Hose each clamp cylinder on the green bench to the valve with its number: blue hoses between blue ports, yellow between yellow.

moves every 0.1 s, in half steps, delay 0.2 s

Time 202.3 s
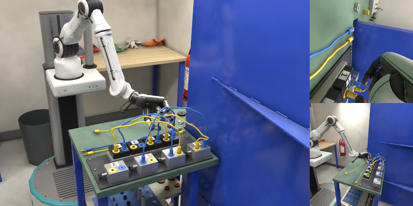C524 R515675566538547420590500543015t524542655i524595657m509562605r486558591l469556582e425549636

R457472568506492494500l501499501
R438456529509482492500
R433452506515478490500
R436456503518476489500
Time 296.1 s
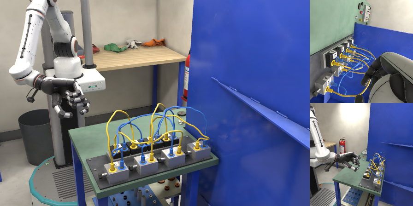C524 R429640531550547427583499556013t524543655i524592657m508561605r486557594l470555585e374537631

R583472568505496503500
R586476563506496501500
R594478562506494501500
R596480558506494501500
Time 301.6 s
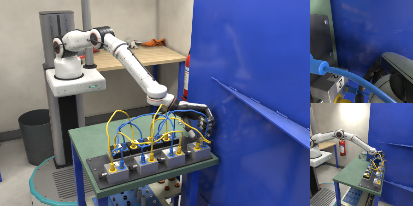C524 R561674543548562438579500561000t526548654i527573656m509562604r486557593l470555583e439583624

Rt500511496i501491495m500500501r500501501l500500501
Rt502520491i504483489m500501497r500501497l500501498
Rt503526487i505478484m500500495r500500496l501501496
Ri505478484m500500495r500500496l501501496
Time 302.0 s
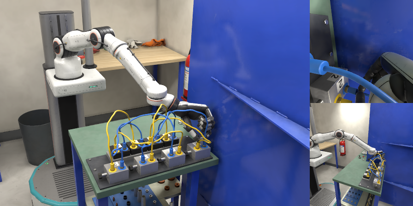C524 R561674543548562438579500561000t525551654i527571655m509561603r486557592l470556583e439583624

Ri505478484m500500496r500501496l501501497
R501496498t503526486i505477484m500500496r500501496l500501497
R501492498m500500496r500501496l500501497
Ri505477483m500500496r499501496l500501497
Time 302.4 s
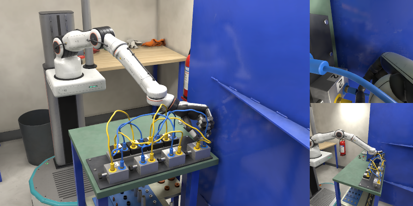C524 R561674543548562438579500561000t526551654i527570656m509562596r486558586l470558578e439583624

Rt503527485m500501496r499501496l500501497
Rm500501497r499501497l500501497
R498494499m500502498r500502498
hold
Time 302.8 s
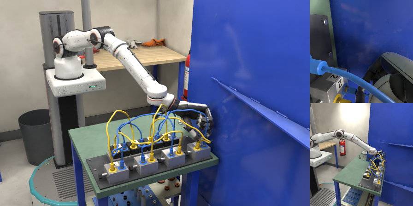C524 R561674543548562438579500561000t526551655i527570656m509562591r486559581l469559574e439583624

Rm500501499r500502499
hold
R498504499
R496512500
R496516500
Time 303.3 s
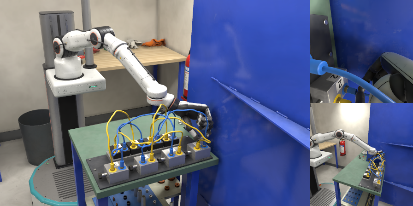C524 R561674543548562438579500561000t525552655i527570656m509564589r486561580l469559572e439583624

R496522500
R497526501
R497528501
R496528500
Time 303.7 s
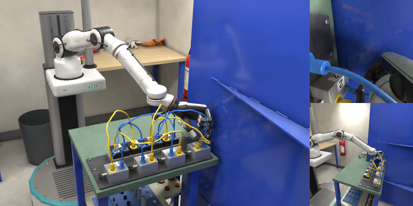C524 R561675543548561437579500561000t525552655i527570656m509564589r486561580l469559572e439583624

hold
hold
R495514502t502524487i504481485m500500501r500500501l500500501
R495504502t501511494i502496493m500500503r500497504l501499502
R496502503t499496500i498513499m500499508r500499507l501497506
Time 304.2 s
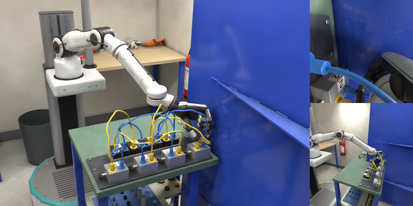C524 R561675543548561437579501561000t525552655i527570656m509564589r486561580l469559572e440584624

R496502503t499491500i497519500m500499510r500498508l501497510
R495500504t499488501i496519502m500500509
R493496508t501489501m500500504l500499505
R488492521t502491502i498510502m499500503r500500503l500500502
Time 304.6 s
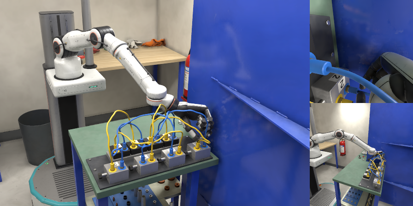C524 R560675543548562438579501561003t523549653i526582655m509563598r486559588l470556580e439583624

R482490531t502492502i498509501m499500503l501500502
R479486534t501494502r500500503
R481482530500500500500t500501501m500499502r500499502
R488486521t500504500i499503501m500499502r500499502
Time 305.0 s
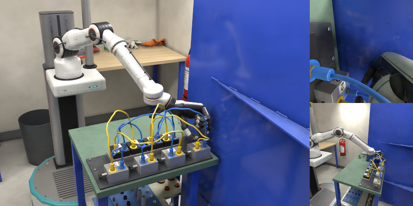C524 R557674547549562438579500562018t525539655i524592656m509563603r486558591l470556584e438578625

hold
Ri499501500
Ri499500500
Ri500499500
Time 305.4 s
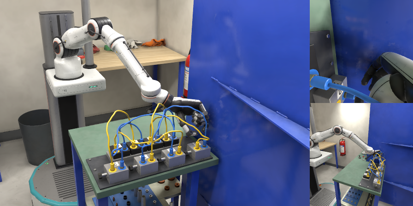C524 R555672550549561438578500562016t525542655i524594657m509562605r486557593l470556585e437572627

R497492505t499495500i499504500
R484460521t499492500i499508499
R469422535t499493500i499509499
R467396539i499507499
R471396534502500501500i500502500
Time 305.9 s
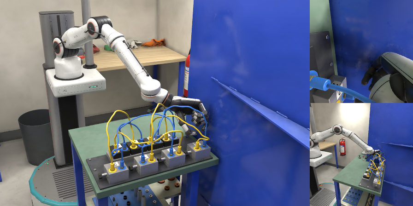C524 R554670551549562438578500562020t524538655i524597657m509562605r486557593l470556585e436569628

R477398528i500497500
R475398527
R467404534500500500500
R454410545i500499500
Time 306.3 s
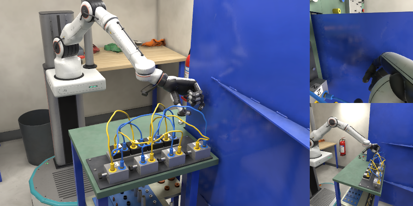C524 R548648559550561438578499563027t524534655i523602656m509562605r486557593l470556585e428552636

R442430559501502498500i500499500
R431448565503502499500
R423468567
R415480565503502502500
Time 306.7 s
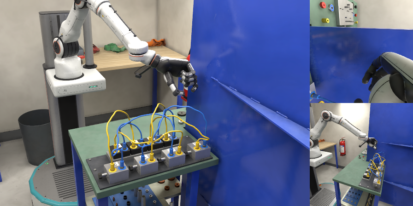C524 R539630568550560438578498562026t524534655i523600656m509562605r486557593l470556585e417537647

R410494562
R407502555504504500500
R402510548503506502500
R397512541501506503500
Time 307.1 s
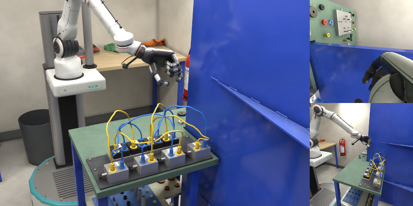C524 R525625580550561438579497561026t524534655i524599656m509562605r486557593l470556585e403527659

R395516528501506503500
R393518518499508502500
R394518505499512502500
R395516496497514501500
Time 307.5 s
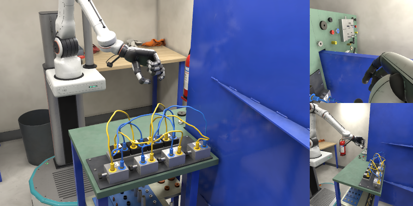C524 R501627590548561437581497558026t524534655i524599656m509562605r486557593l470556585e391522669

R395516487496514503500
R398514481494514503500
R407510477495514502500
R417510476495514502500
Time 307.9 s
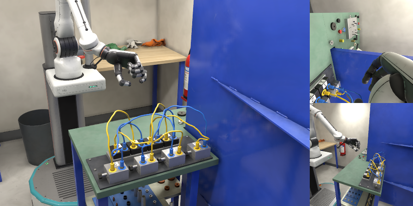C524 R479631590543559432586497551025t524534655i524599656m509562605r486557593l470556585e382520677

R439508482495510502500
R459504488496506503500
R476502493
hold
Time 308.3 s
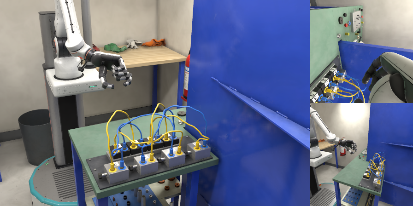C524 R463632585538556427589499545025t524534655i524599656m509562605r486557593l470556585e379520681

hold
R500500500500502500500
hold
R497498501
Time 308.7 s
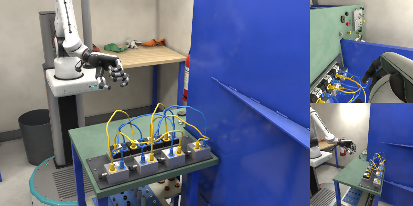C524 R459633584536556425590500543025t524534655i524599656m509562605r486557593l470556585e379520682

R497498501
hold
hold
hold
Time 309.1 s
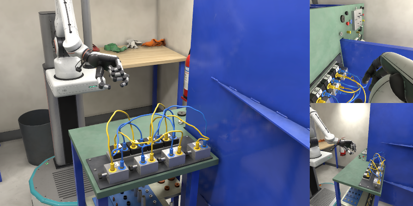C524 R459633584536556425590500543025t524534655i524599656m509562605r486557593l470556585e379520682

hold
hold
hold
hold
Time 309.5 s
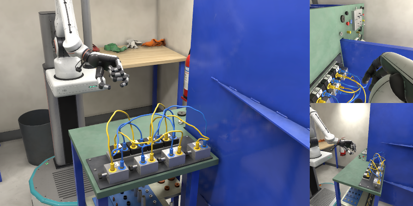C524 R459633584536556425590500543025t524534655i524599656m509562605r486557593l470556585e379520682

hold
hold
hold
hold
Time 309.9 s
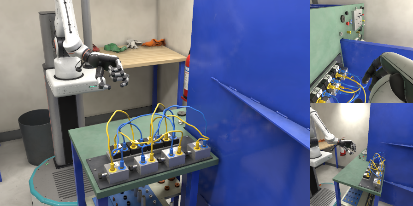C524 R459633584536556425590500543025t524534655i524599656m509562605r486557593l470556585e379520682

done
